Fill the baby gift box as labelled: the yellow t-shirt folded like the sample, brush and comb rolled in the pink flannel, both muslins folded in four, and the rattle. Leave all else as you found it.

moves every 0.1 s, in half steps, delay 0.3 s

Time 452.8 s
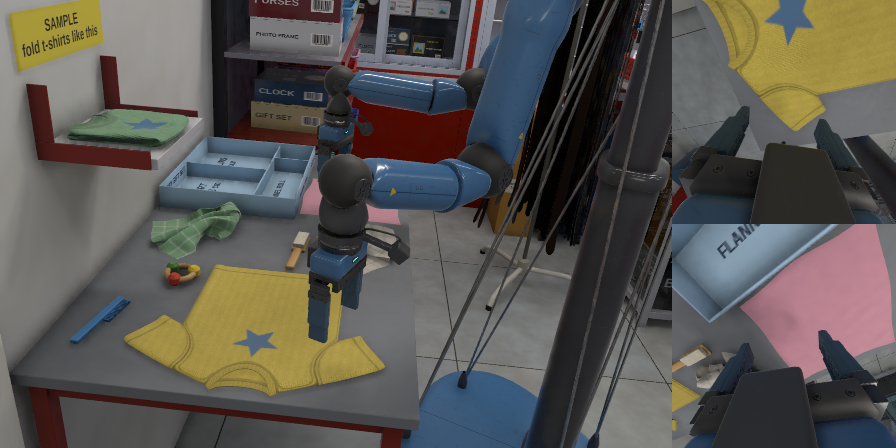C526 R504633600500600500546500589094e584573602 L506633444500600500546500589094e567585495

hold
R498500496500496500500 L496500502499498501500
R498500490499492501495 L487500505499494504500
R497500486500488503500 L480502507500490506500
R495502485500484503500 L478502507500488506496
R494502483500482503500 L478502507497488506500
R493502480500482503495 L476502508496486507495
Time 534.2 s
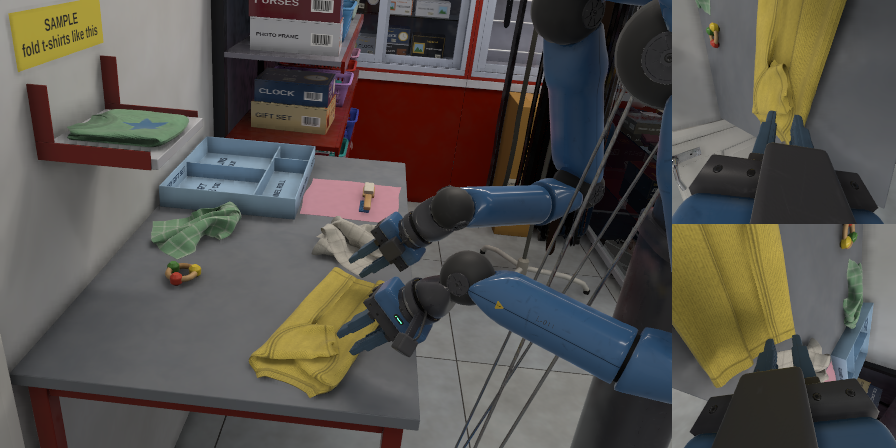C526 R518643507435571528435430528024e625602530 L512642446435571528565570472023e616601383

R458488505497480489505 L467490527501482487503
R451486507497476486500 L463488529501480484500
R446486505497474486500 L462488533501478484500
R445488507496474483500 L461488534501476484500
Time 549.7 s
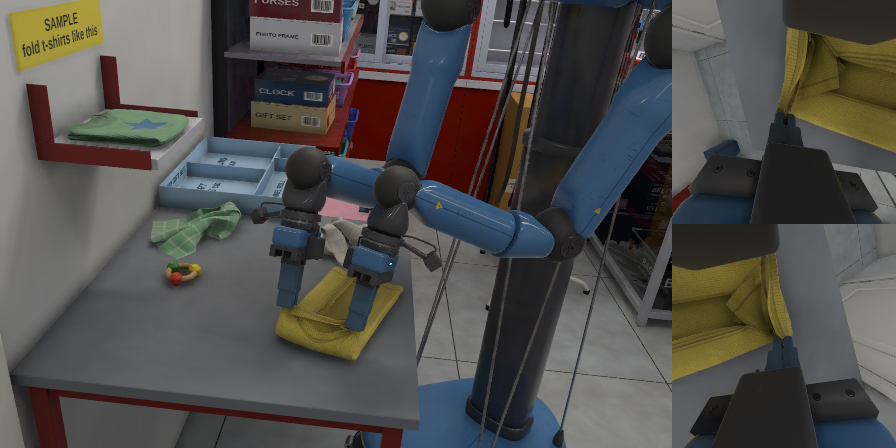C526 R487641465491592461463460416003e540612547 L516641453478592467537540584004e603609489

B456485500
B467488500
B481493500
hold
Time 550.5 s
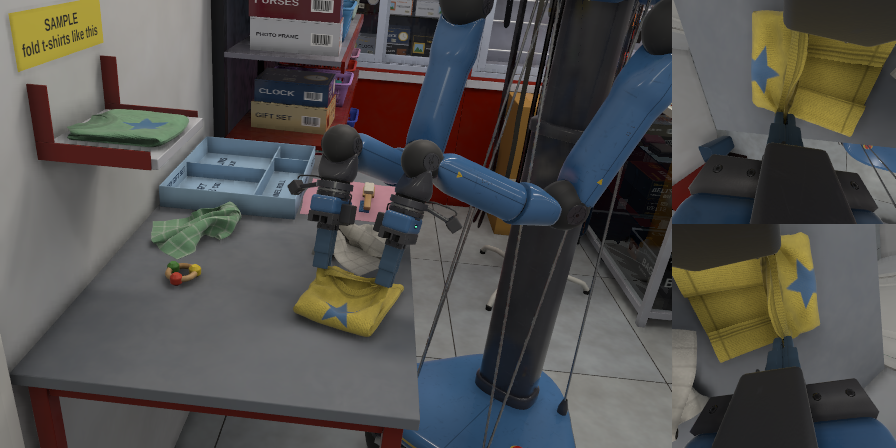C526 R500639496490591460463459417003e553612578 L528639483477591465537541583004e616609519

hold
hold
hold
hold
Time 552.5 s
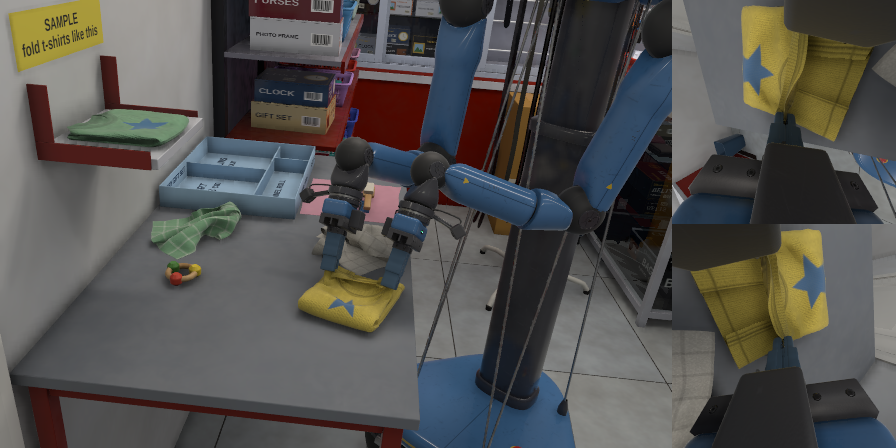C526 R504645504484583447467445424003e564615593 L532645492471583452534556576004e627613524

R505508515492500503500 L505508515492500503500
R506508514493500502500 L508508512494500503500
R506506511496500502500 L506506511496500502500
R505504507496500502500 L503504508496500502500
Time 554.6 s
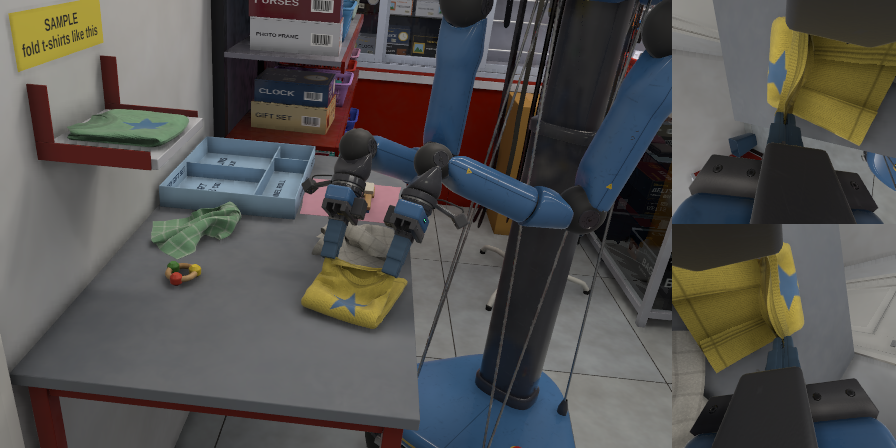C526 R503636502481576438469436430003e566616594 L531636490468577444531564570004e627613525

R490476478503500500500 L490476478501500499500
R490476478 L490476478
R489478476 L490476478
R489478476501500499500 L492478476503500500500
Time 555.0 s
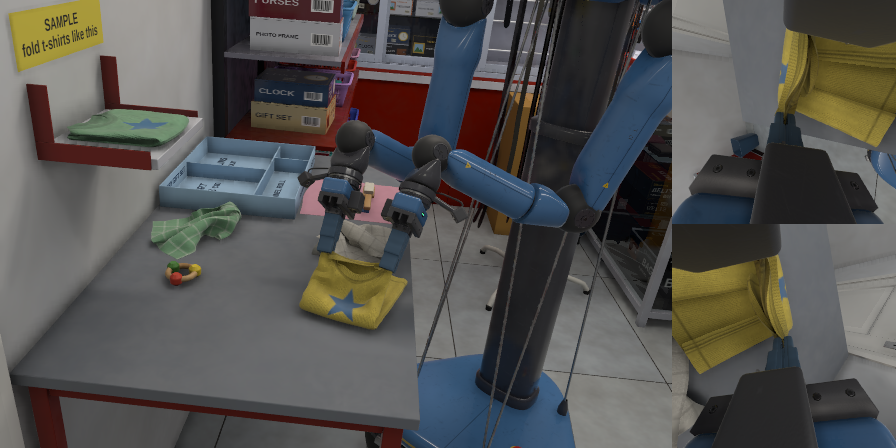C526 R501631497481577439469436429003e561615589 L529631485468577445531564570004e623612524

R490478478 L492480476
R492480479503500500500 L490482478501500499500
R492482479503500500500 L490482478
R490484478 L492484479501500499500
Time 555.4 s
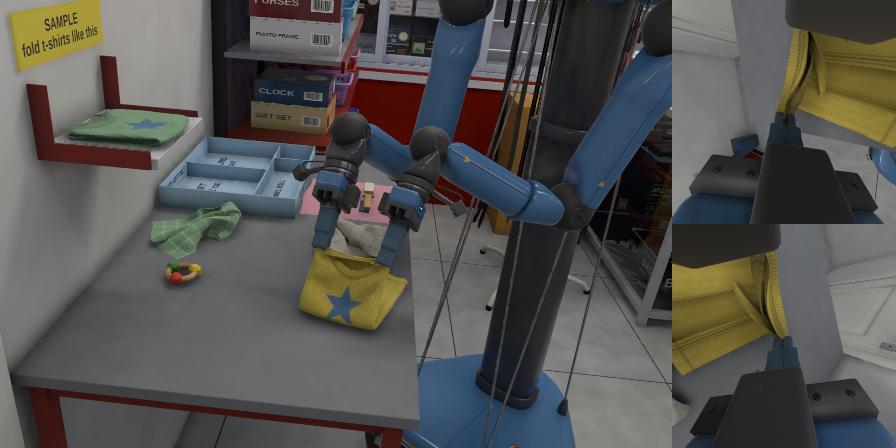C526 R499627493481578440468437429003e558614584 L527627480468578446532562572004e620611522

R490486478501500499500 L492486479503500500500
R490486478501500499500 L490486478
R492488479503500500500 L490486478501500499500
R491488481503500500500 L490486478
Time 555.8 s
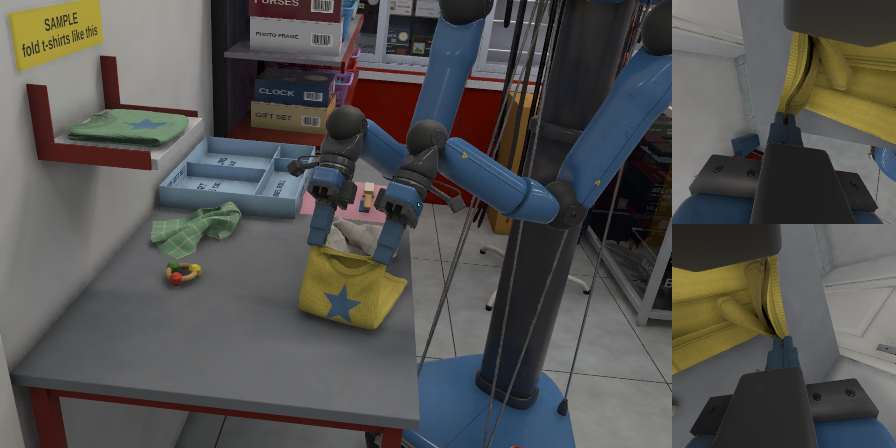C526 R497623488482579441468439428003e553612579 L525623475469579447532561572004e616609520

R489486479501500499500 L491488481503500500500
R492488479501500499500 L491488481503500500500
R493488480503500500500 L493490480
R494492483503500500500 L494492483501500499500
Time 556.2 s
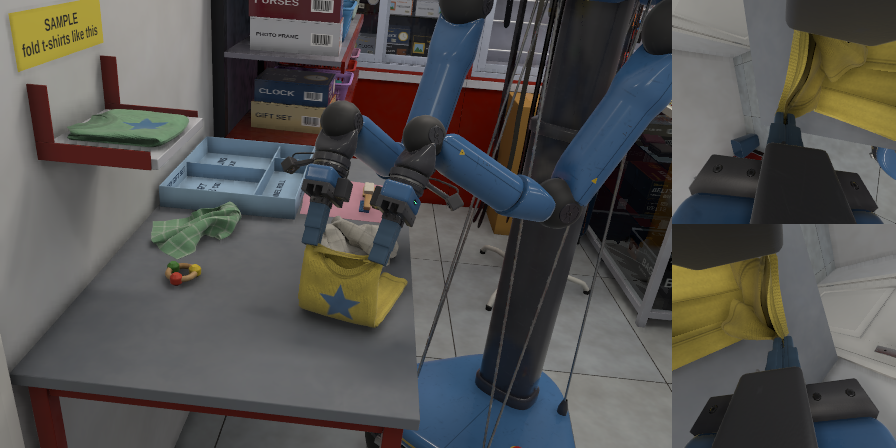C526 R494621483483580443468441426003e550610573 L523621471470580448533560573004e612607518

R494492486 L492490485
R494492489501500499500 L495492487503500500500
R495494490 L497494492
L498496496
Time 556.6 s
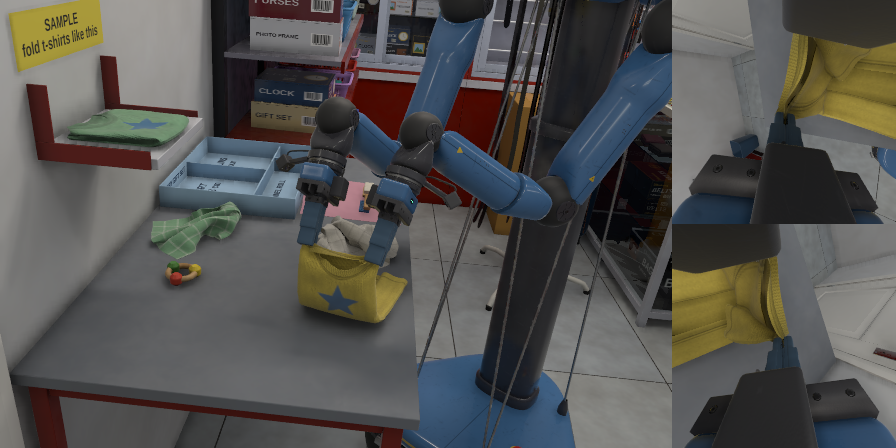C526 R493619479483581444467442425003e546607568 L521618466470581450533558574004e609605515

hold
hold
hold
R500498500
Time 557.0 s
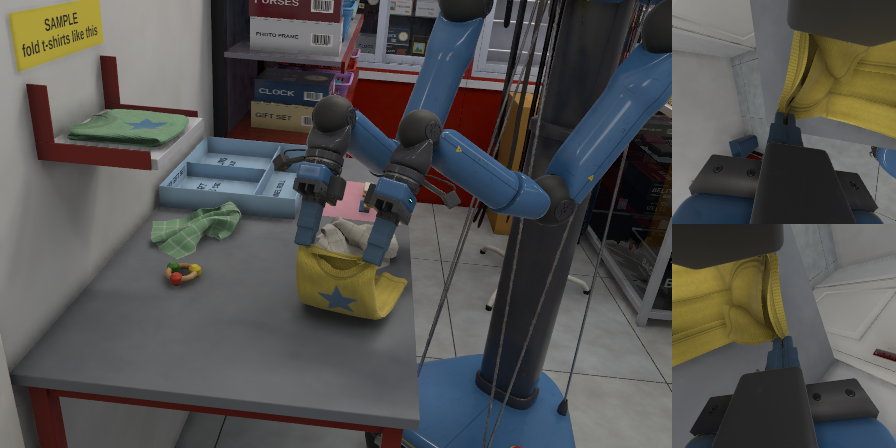C526 R492618477484582445467443425003e545606566 L520618465470582451533557575004e607604514

hold
R500498500
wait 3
R498494496 L499494499
R497490492499500501500 L497490494
R495486490 L497488489497500500500
R495486487499500501500 L497486486
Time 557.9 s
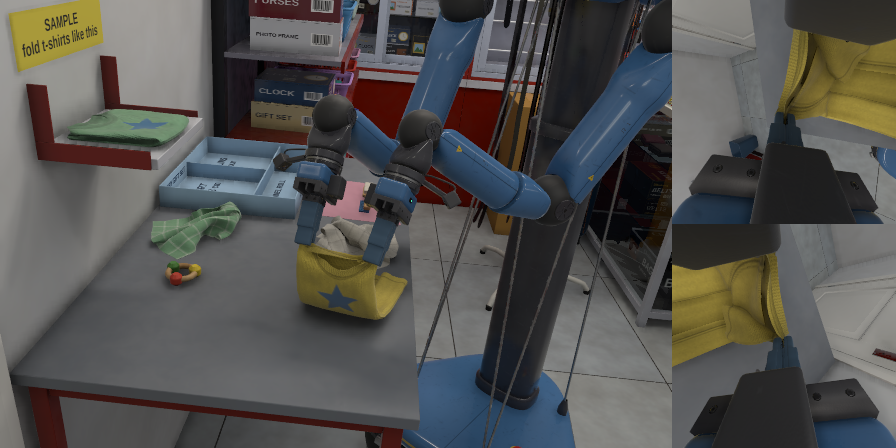C526 R492617477484582445467443425003e545606566 L520617465470582451533557575004e607604514

R494484486497500500500 L495482485
R494482486497500500500 L492482485497500500500
R494480486 L492482485496498502500
R495482485499500501500 L494482483
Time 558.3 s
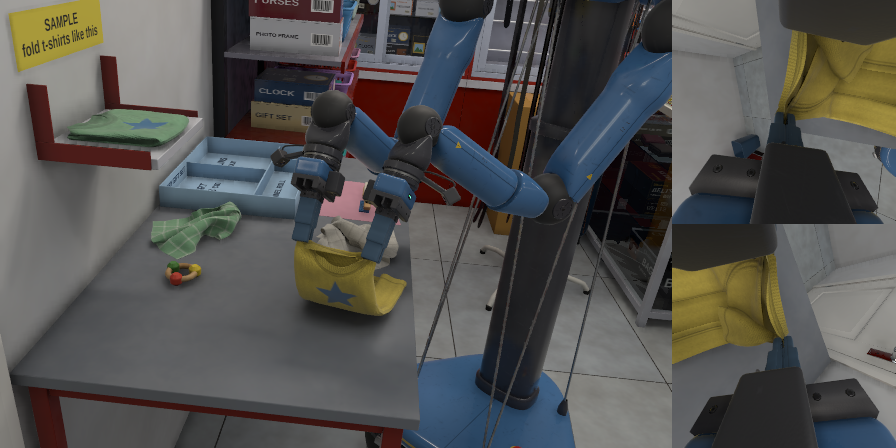C526 R491615475483581444467442426003e543605564 L519615462470581450533558574004e605603513

R494482483497500503500 L494480483499500501500
R495482485496500502500 L494482486
R494484486 L495484487497500500500
R494486489 L495484487496500502500
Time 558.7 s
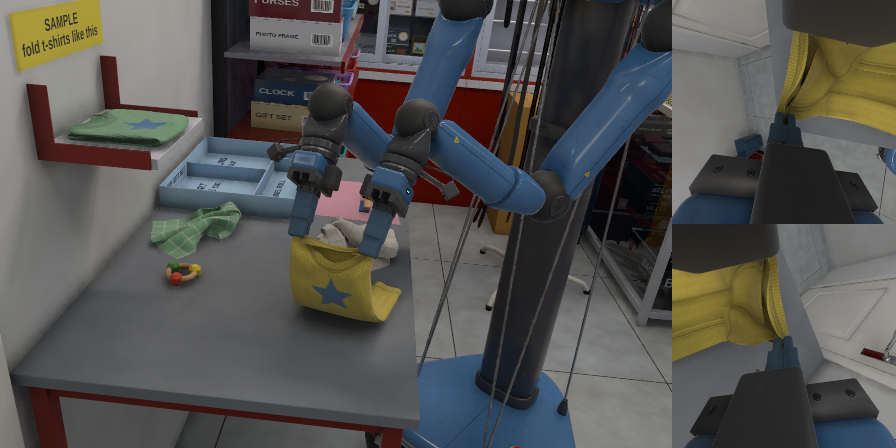C526 R489611471483580443468440426003e541603561 L518611459470580448532560573004e603602511

R497488492499500501500 L495488490
R498490493 L498492493
L500494497
hold
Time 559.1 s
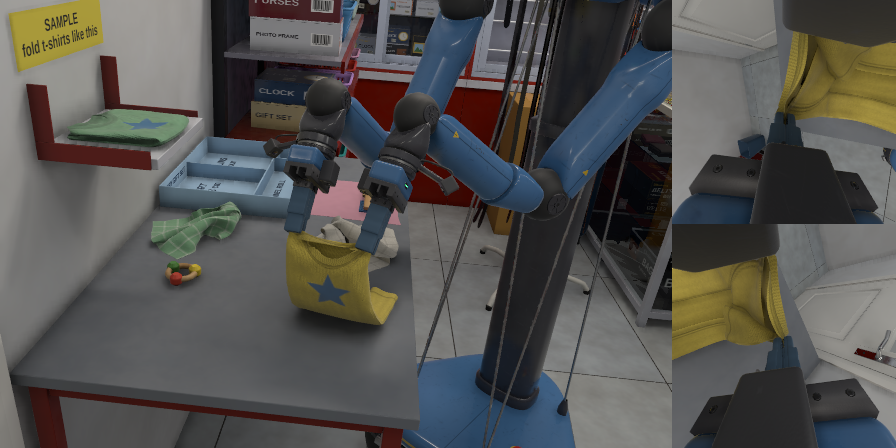C526 R488607468482579441468439427003e540601558 L516607456469579447532561572004e601600510

hold
hold
hold
hold
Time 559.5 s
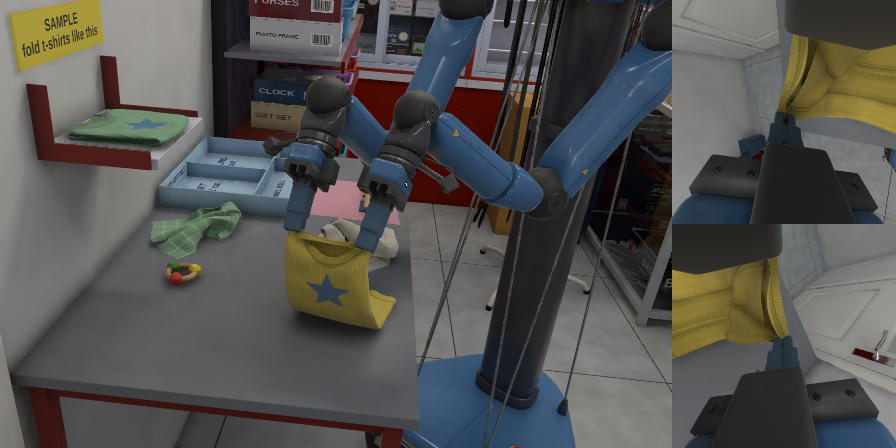C526 R488607468482579441468439428003e539600558 L516606455469579447532561572004e600599509

R502502504 L503504503
R503508508 L506508508
R505510513 L506510514
R508512515 L506512514
R508514515 L508514515
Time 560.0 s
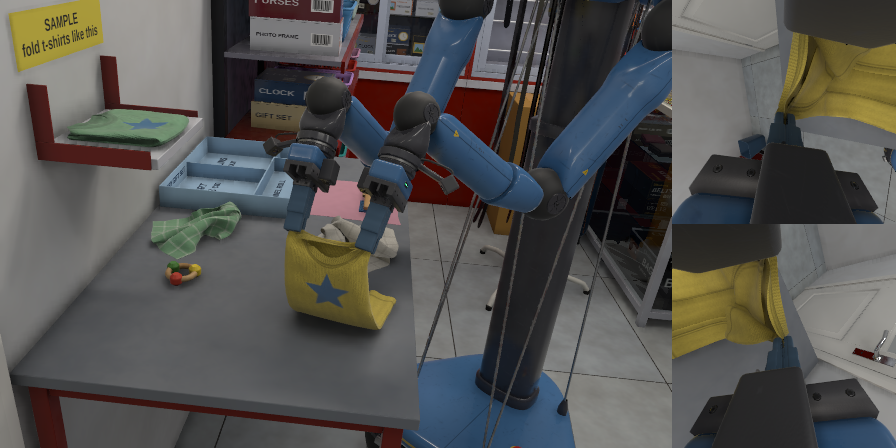C526 R488607468482579441468439428003e540601558 L516607456469579447532561572004e600600509

R506514517 L508514518
R508516518 L508516518
R508516518 L508516518
R509516519 L508516518
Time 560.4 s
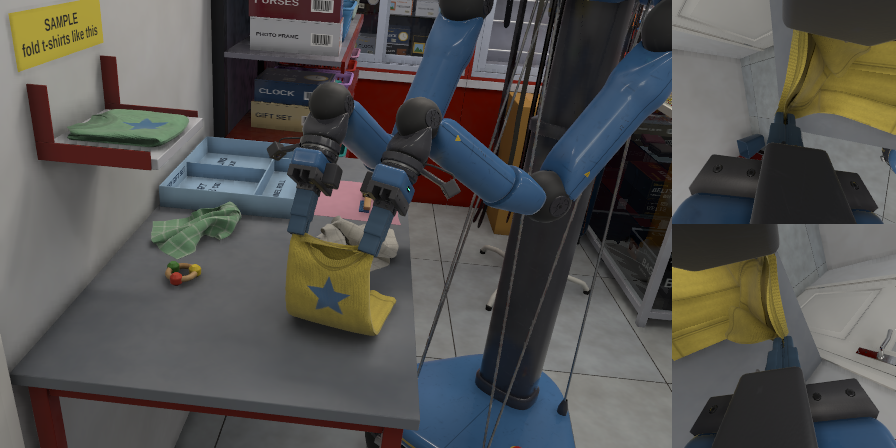C526 R489610471482579441468439428003e542603561 L518610459469579447532561572004e603602511

R509514519 L508514518
R509514519 L509514519
R511514521 L511514521
R510516522 L510514522499500501500
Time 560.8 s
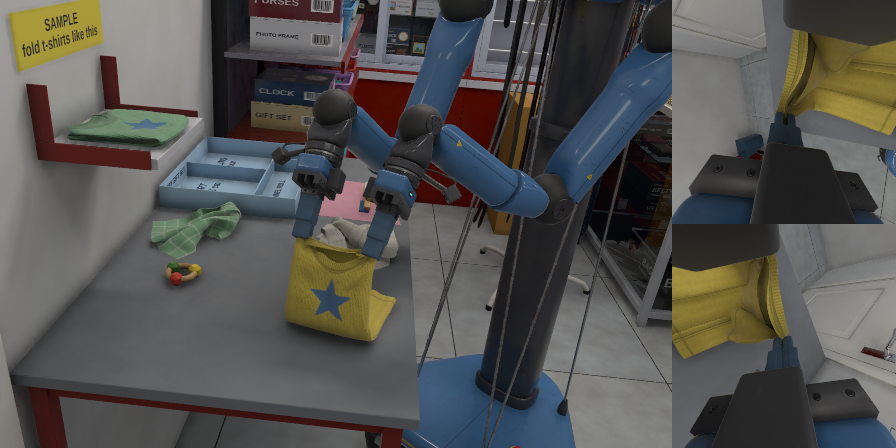C526 R491614476482579441468439428003e545606566 L520614463469579447532561572004e607604514

R508514524497500500500 L511514524
R510514525 L511514526
R513514525499500501500 L510514525497500500500
R511516524 L511516524
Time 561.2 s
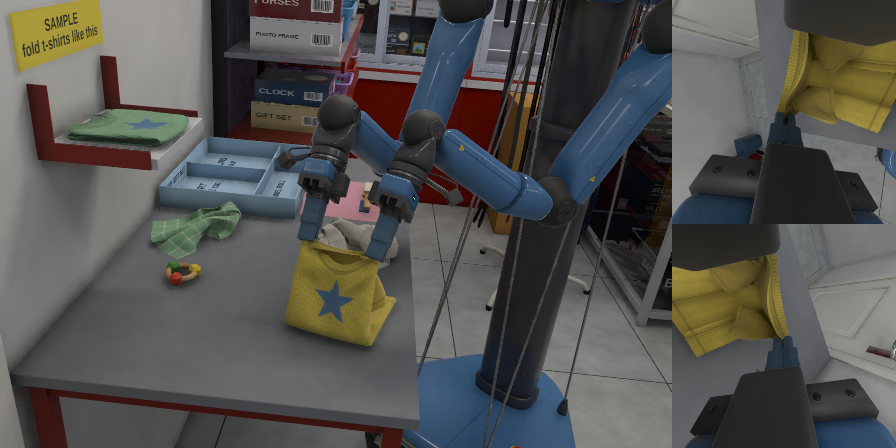C526 R493618481482578441468438428003e548609571 L522618468469578446532562572004e611607517

R510518522499500501500 L511518524
R510520522 L510522522
R511524524 L510522522
R511526524 L511526524499500501500
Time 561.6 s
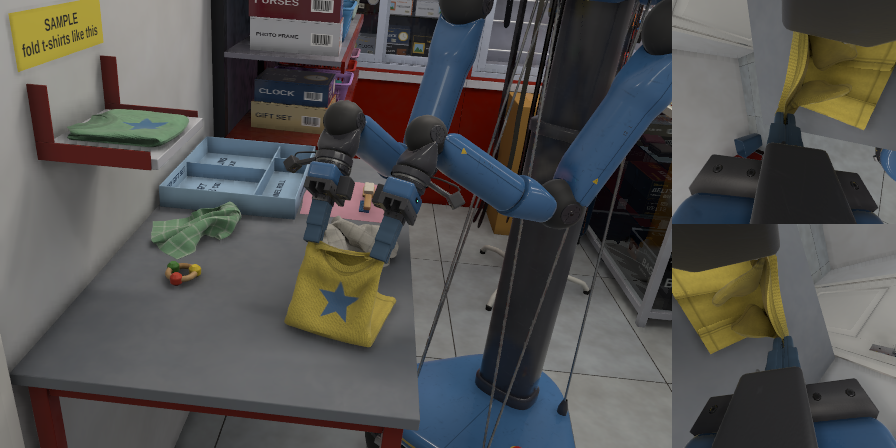C526 R496621486481578440469437429003e551611575 L524621473468577445531563571004e614608519

R510528522497500500500 L510528522
R510528522 L510528522
R509526519 L509528519497500500500
R508522515 L508522515
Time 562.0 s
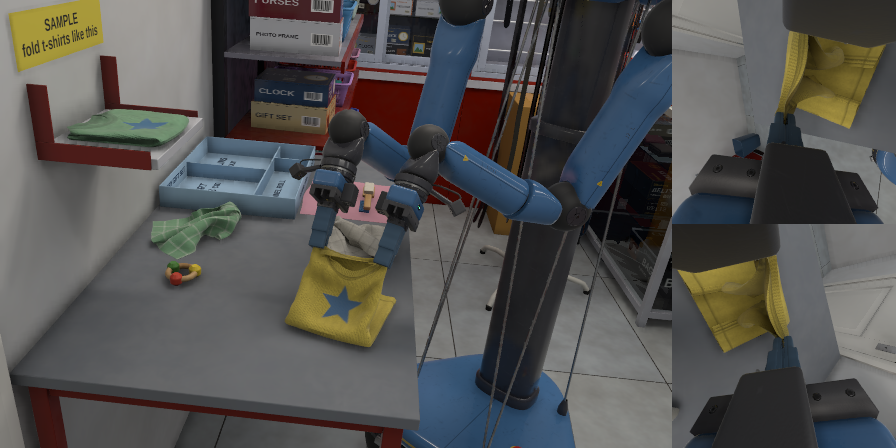C526 R498626491481577439469437429003e555613581 L526626478468577445531564571004e618610521

R505516513499500501500 L506516511
R502508507 L503508506
hold
hold
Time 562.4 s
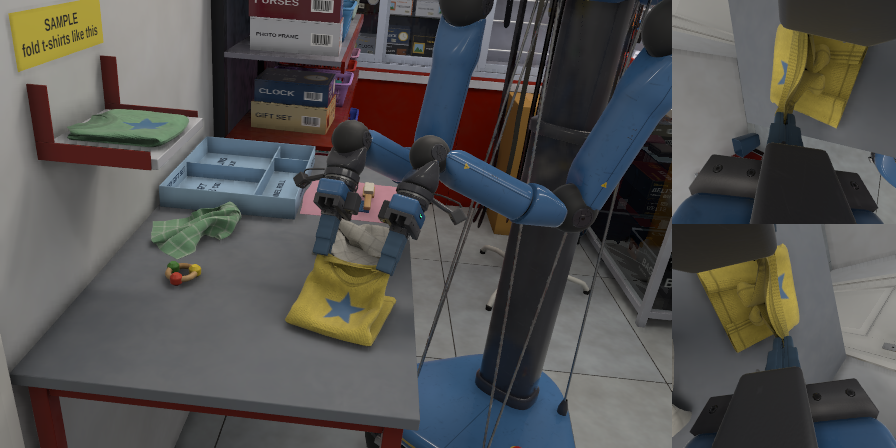C526 R500632495481577439469436430003e559614587 L528632482468576444531564570004e622612523

hold
R503508503 L502508504
R505516507 L503516508
R506522511 L506522511
R506526514 L506524514
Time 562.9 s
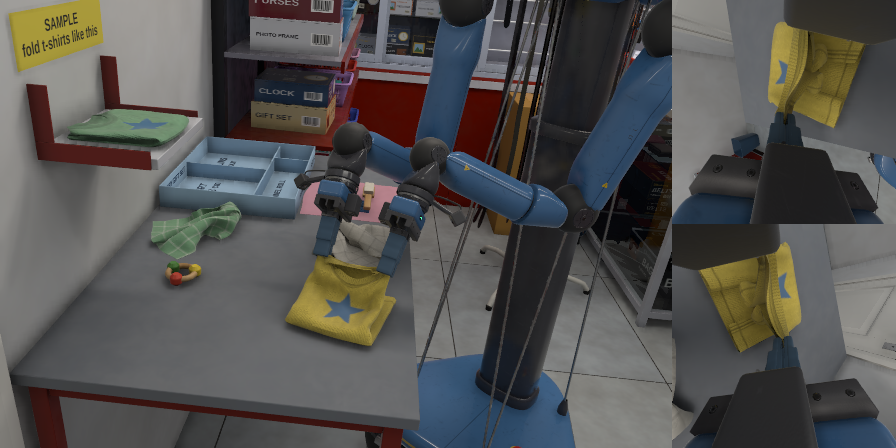C526 R500633495481576438469436430003e560615588 L528633483468576444531564570004e623612523

R506526514 L505526513
R503524511 L505526510
R503524508 L506524508
R505522507 L505522507
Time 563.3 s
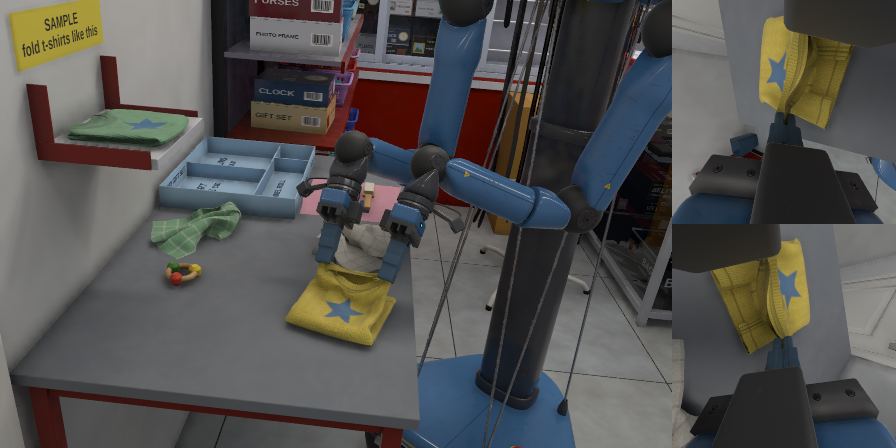C526 R501638498481576438469436430003e563615591 L529638485468576444531564570004e625613524

R505522507 L502520507
R502522507 L502520507
R502520507 L503520506
R503518506 L503518506
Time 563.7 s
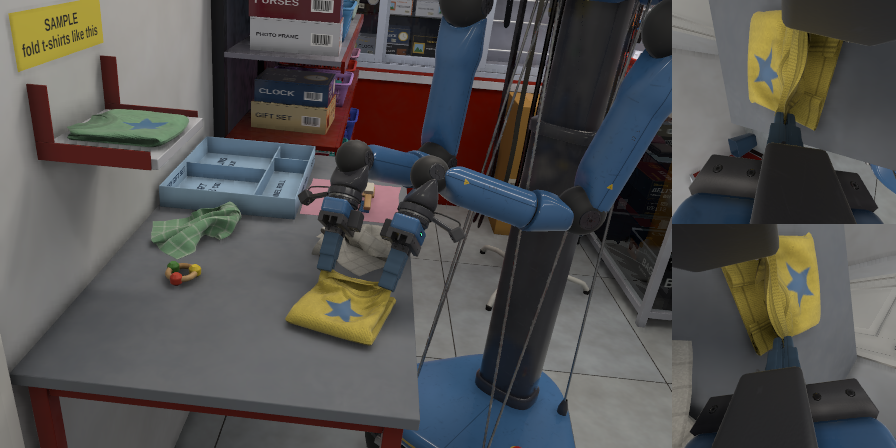C526 R502643499481576438469436430003e565616593 L530643487468576444531564570004e628613525

R503514503 L503514506
R501510501 L503510503
R501506501 L501506501
hold
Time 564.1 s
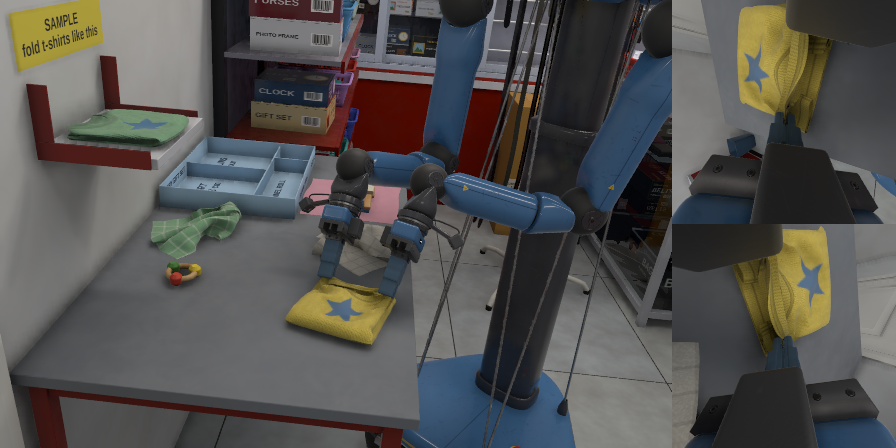C526 R502648501481576438469436430003e567616595 L531648488468576444531564570004e629613525

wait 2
R500498500500500500511 L500498500500500500510
R500496500500500500515 L500498500500500500514
L500498500
R499498501500500500519 L500496500500500500515
